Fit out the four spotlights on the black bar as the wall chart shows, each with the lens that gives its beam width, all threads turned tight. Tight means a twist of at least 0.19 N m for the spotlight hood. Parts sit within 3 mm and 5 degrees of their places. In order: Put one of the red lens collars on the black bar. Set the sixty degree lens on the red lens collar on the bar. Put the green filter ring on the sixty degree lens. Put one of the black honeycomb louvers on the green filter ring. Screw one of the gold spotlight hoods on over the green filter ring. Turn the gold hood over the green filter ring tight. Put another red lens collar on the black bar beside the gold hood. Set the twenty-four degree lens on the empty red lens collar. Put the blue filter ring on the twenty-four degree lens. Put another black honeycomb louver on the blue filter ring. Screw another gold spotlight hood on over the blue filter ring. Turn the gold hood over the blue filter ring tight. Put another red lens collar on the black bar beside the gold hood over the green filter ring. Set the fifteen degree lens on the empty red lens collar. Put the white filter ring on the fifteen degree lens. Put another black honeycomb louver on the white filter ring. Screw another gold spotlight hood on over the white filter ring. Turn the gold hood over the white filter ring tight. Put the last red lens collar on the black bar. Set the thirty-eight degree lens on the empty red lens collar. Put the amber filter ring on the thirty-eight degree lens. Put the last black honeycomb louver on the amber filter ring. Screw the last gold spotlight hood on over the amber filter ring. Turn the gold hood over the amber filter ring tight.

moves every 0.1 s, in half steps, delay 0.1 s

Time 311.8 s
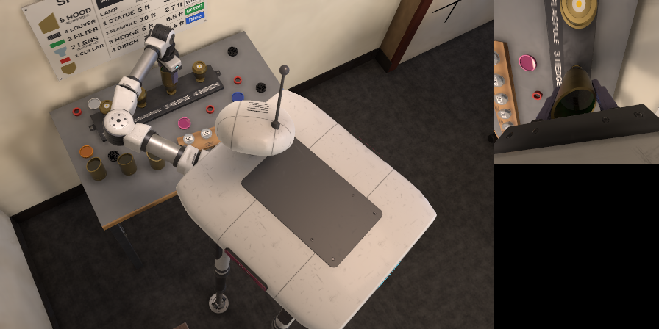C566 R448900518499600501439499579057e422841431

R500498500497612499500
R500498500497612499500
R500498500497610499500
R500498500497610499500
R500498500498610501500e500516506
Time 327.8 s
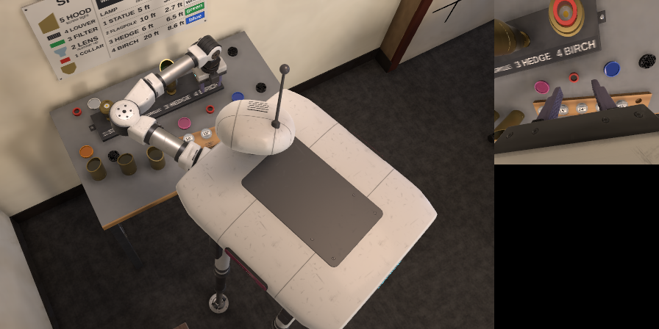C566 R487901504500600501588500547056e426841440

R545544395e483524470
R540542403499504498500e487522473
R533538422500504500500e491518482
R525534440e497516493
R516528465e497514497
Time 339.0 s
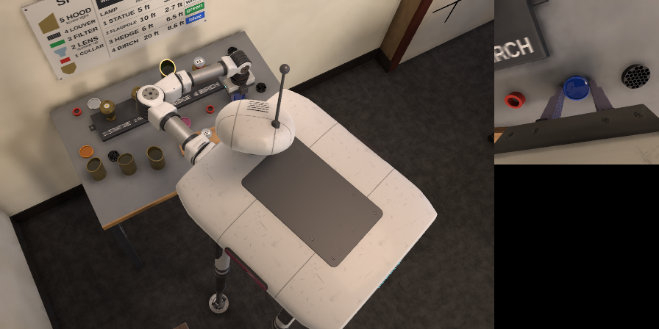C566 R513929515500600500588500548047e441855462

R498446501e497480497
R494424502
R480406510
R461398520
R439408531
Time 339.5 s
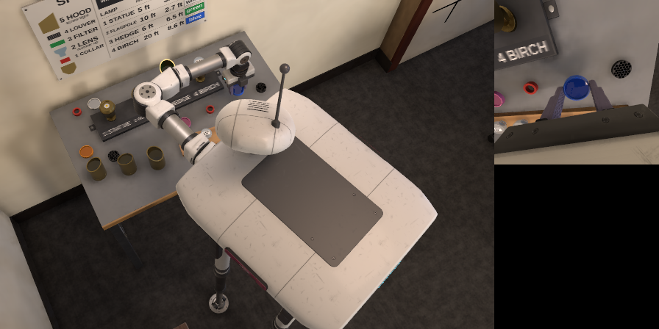C566 R511913515500600501588500548047e440847460

R422424541498498501500
R410436548
R406444550
R409454546
R416466543501498502500
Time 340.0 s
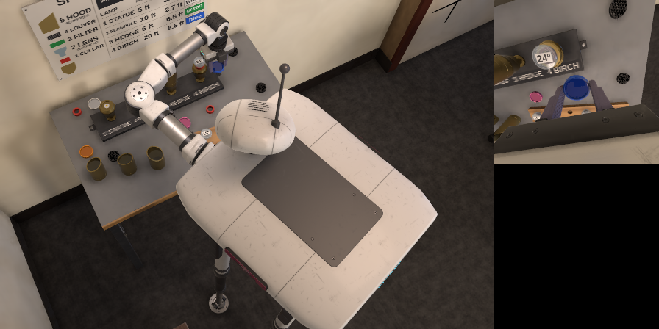C566 R490892526500600499587500549047e436838454

R438496532
R461524520
R480532510
R494524502
R500512500
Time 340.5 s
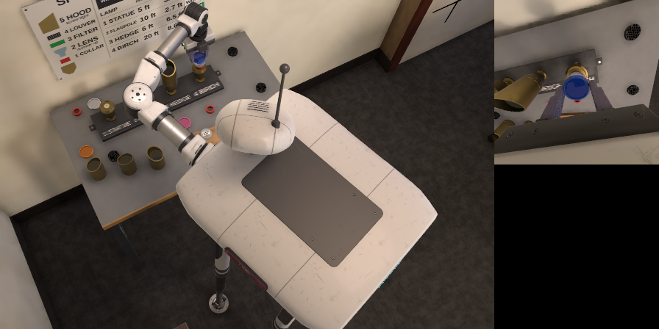C566 R475892533500600499587500550047e435838453

hold
hold
hold
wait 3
R502510499
R502518499
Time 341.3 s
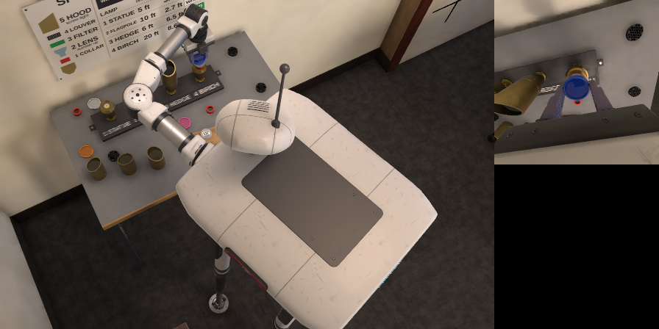C566 R475894533500600500587500550047e435839453

R502518499
R500512500
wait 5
R500502500500500500513
hold
hold
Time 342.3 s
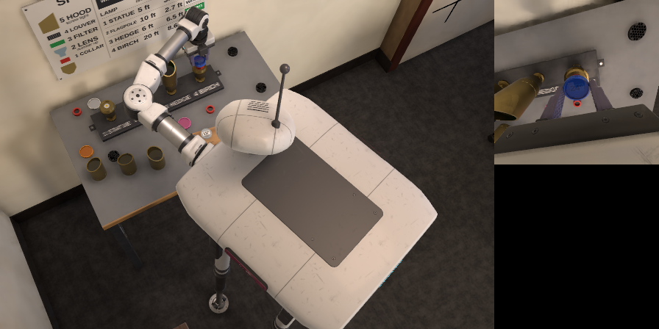C566 R475897533500600500587500550047e435841453

hold
hold
hold
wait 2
R501486502
R504472505500500500497
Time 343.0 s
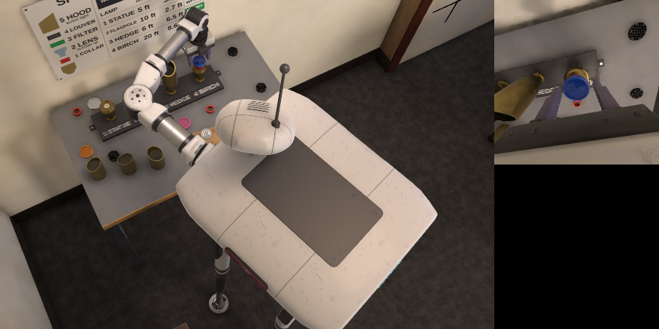C566 R475897533500600500587500550060e435841453

R523464523
R543466547
R565482573
R579502586502502499500
R586516592
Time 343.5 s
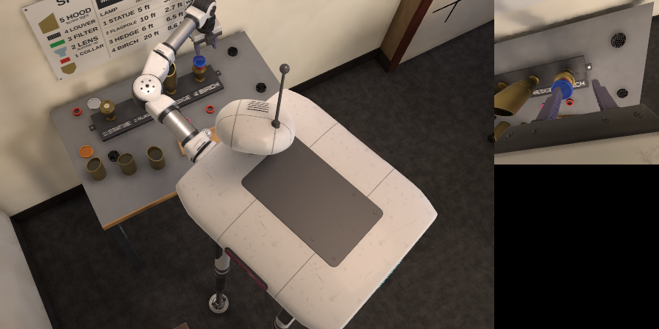C566 R484890543500600499587500550057e444837463

R583524591500502500500
R576544585
R566568572
R542592545
R520604522
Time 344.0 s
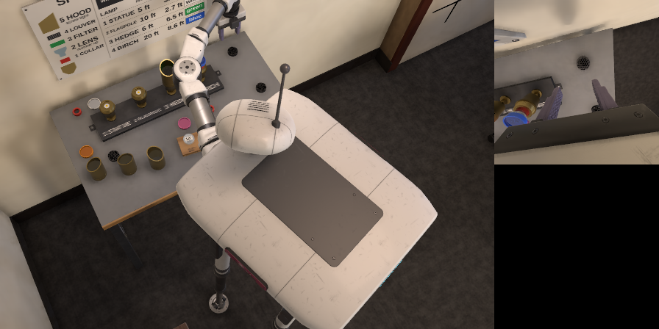C566 R505899566501600499588500548057e473844482

R504594509503502501500
R499574503
R500550500
R500532500
R500514500
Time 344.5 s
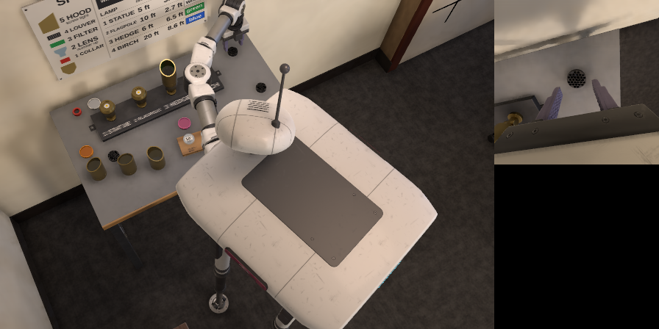C566 R507921569500600499588500548057e478854484

hold
hold
R500500500
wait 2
R498508501
R499516503
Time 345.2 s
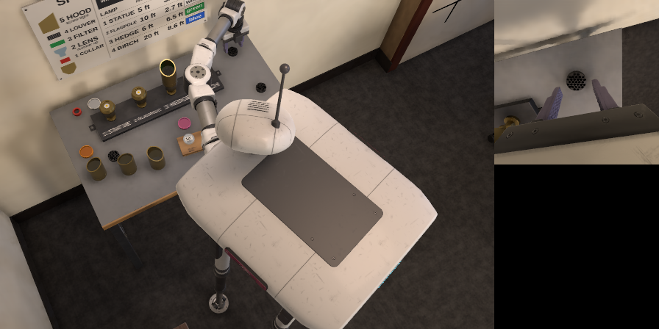C566 R507923569500600500588500548057e478855484

R499524503
R499526503
R499520503
R501512502500500500477
hold
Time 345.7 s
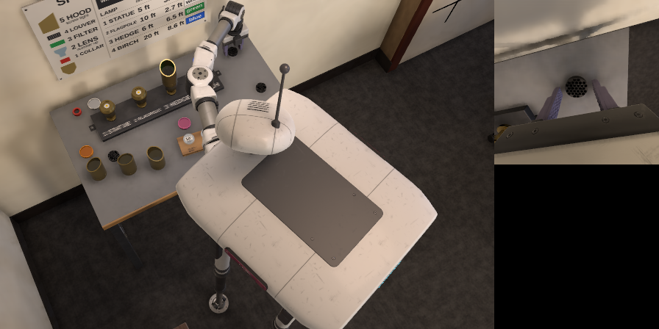C566 R507928569500600500588500548057e480858484

R500502500
hold
hold
hold
hold
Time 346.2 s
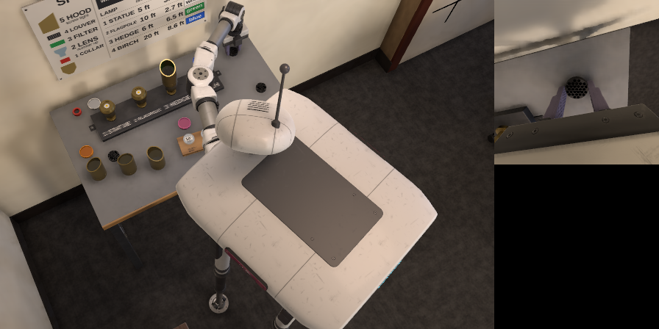C566 R507929569500600500588500548041e480859484

R498500501500500500493
R498500501500500500504
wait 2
R502486499
R500468500
R497440499
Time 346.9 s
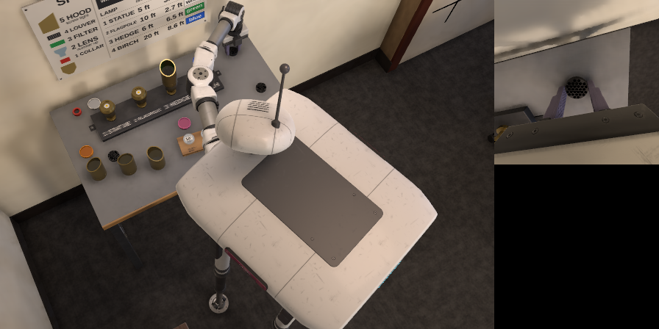C566 R507929569500600500588500548041e480858484

R495416493
R482398477
R464396459
R443410439
R432428424
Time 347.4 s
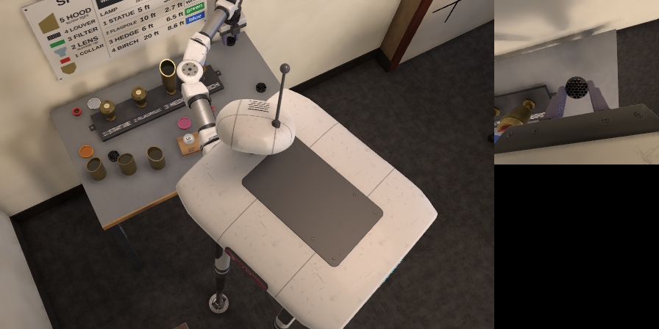C566 R503905565500600500588500548041e470846481

R424438416
R423442413e404474425
R424450415
R429462423
R447492440
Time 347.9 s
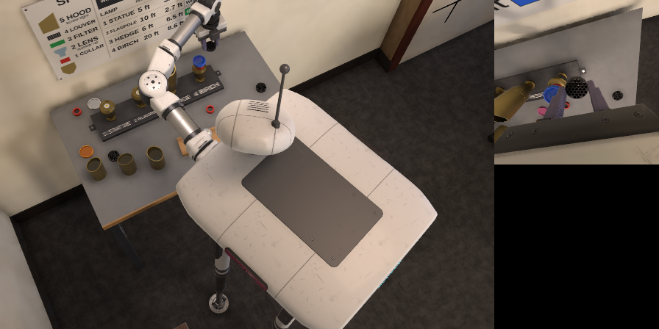C566 R483888543500600501588500548041e443837462

R464522459
R481532480
R495528493
hold
R500504500
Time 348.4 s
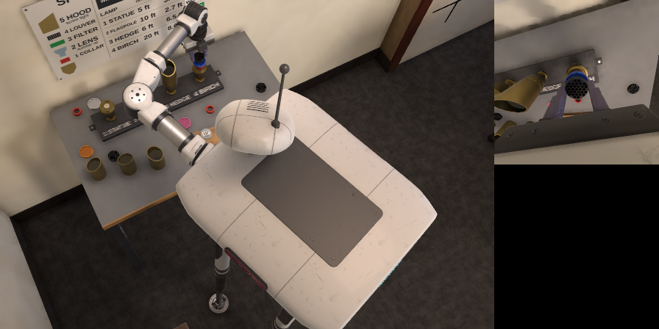C566 R475891533500600500588500548041e435838453

hold
hold
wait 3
R502510499
R502518499
R500516500
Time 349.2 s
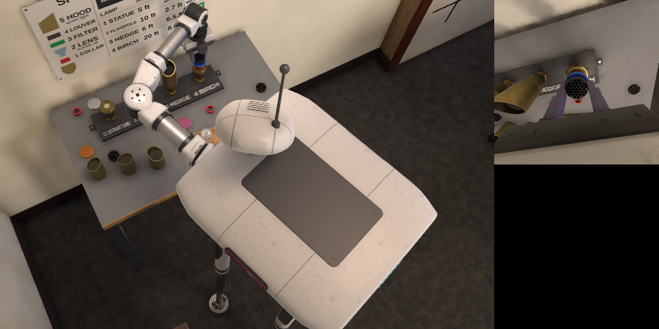C566 R475893533500600500588500548041e435839453

R500510500
R500506500
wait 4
R500502500500500500513
hold
hold
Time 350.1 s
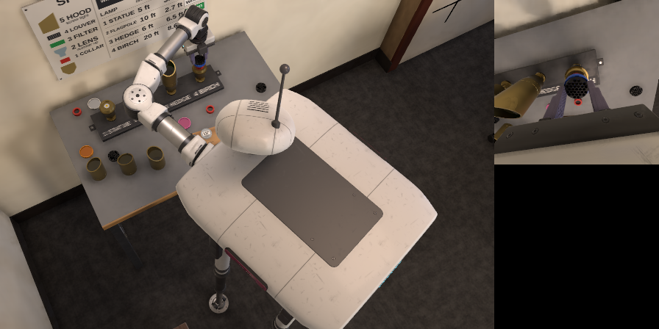C566 R475895533500600500588500548041e435840453

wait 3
R500500500
hold
hold
R500488500500500500522
R500470500
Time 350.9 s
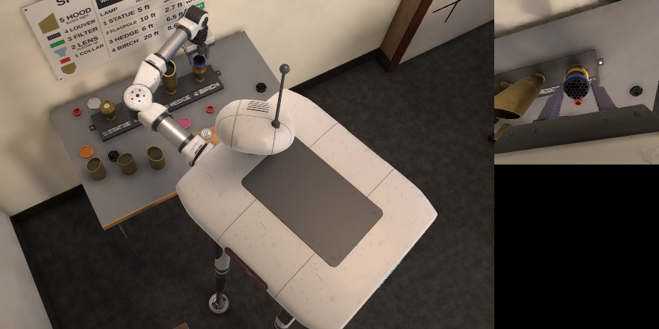C566 R475895533500600500588500548054e435840453

R500442500
R499420498500494500500
R493408483500472500500
R486412465500446500500
R479444448500424500500
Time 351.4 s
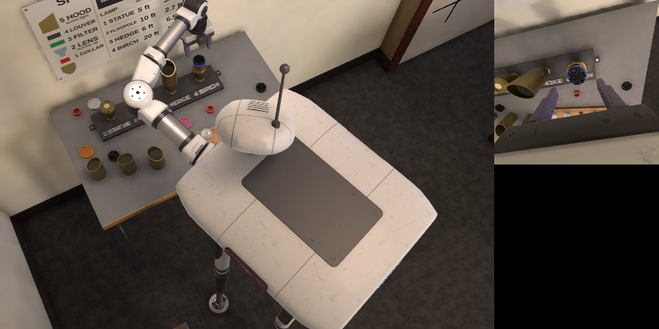C566 R475879532500600500583500555076e435832452

R476482441500408500500
R474508437500402500500
R474518437498400501500
R474522437499400498500
R474522437499402498500
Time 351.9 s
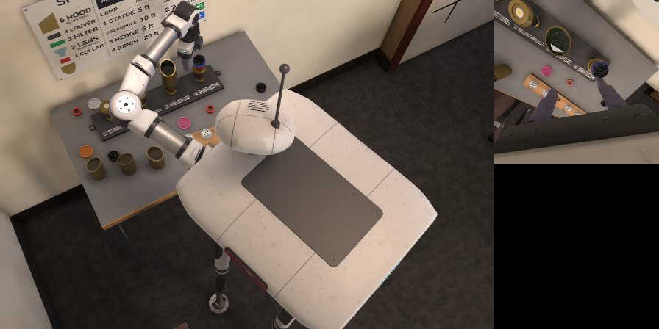C566 R468873516499600500516500599076e428824436

R473522435500402500500
R476522436498400501500e483486433
R476522436498400501500e479510437
R474522437500400500500e481508434
R474522437500400500500e488492429
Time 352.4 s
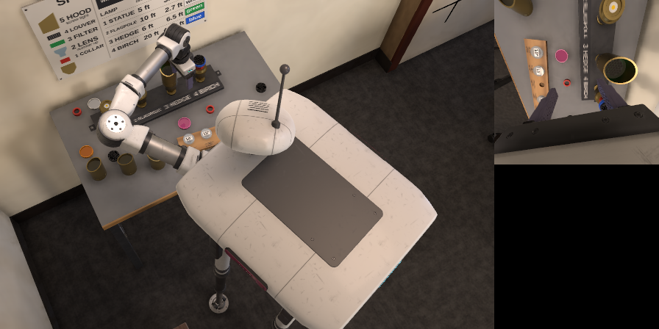C566 R462879501500600500437500578076e422822418

R476522436499402498500e489504431
R476520436499402498500e489516431
R474522437498400501500e495504431
R474522437498400501500
R474522437498402501500e502500430
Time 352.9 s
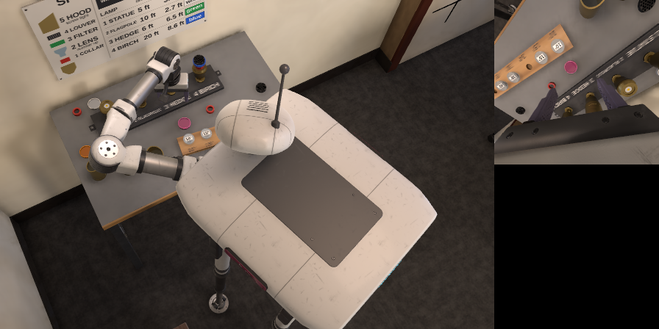C566 R455886482500600500401500487076e420823399

R474522437500402500500e501516428
R475522439500400500500e507506428
R476522436498400501500e516490429
R476520436498402501500
R474522437500402500500e516514424
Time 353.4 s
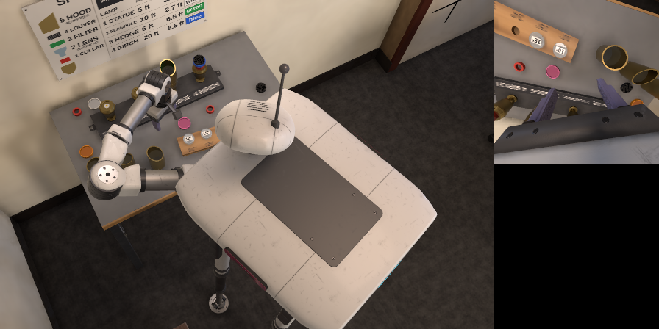C566 R448892465500600500451500413076e422822379

R474522437500402500500e517526430
R476524441500406500500
R480522446498414501500
R482522456498428501500
R486522465499444498500
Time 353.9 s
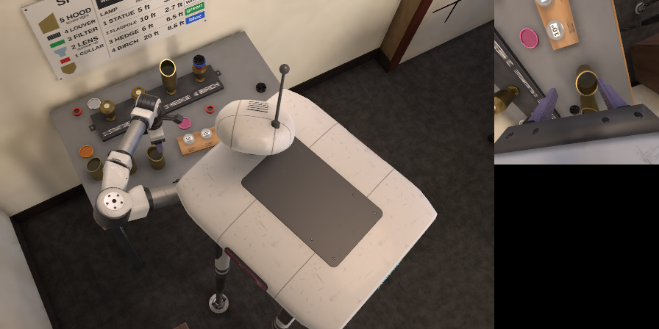C566 R442898448500600500537500407076e428823360

R491520478499466498500
R495518489500484500500
R498512496
hold
R500500500498500501500
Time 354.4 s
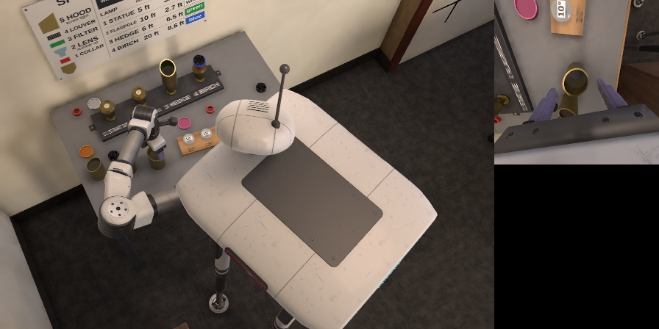C566 R439903443500600500562500422076e431823355

hold
R501500502500500500500
hold
hold
R500508500
R497522499
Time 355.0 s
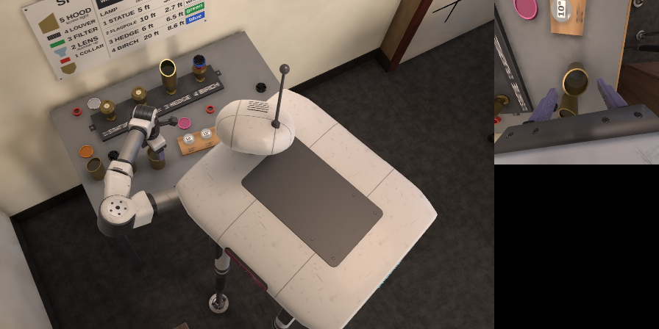C566 R439903443500600500562500422076e430823356

R497540499
R498554501
R500560500
R500556500
R500546500
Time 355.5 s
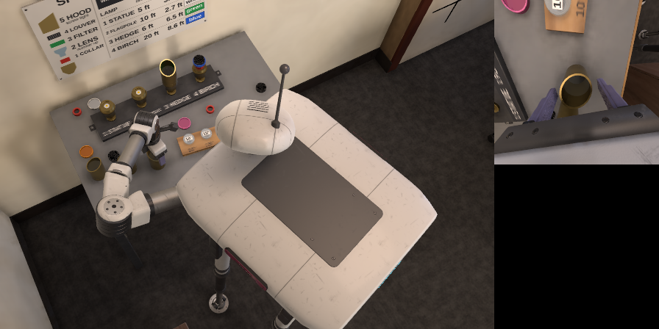C566 R439914443500600500562500422076e427828358

R500536500
R500522500
R500512500
hold
hold
